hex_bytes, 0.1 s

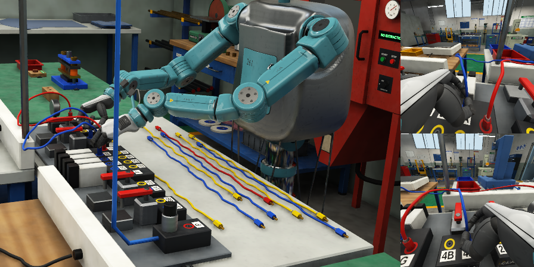R -328 555 1884, 3 76 -64, -100 0 -4, 0, tips 18 36 106, 19 54 108, 7 44 67. L -277 555 1727, -54 77 34, 54 1 84, 0, tips 18 -38 105, 19 -55 107, 6 -45 64. Base. Camera 633, 2 28 96, 100 -6 0

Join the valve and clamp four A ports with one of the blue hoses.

800800800800800800D8E7FF7D87FF7FF8207FE7F37FA81F800800800800800800E367F18418017ED7B080D8007F0803800800800
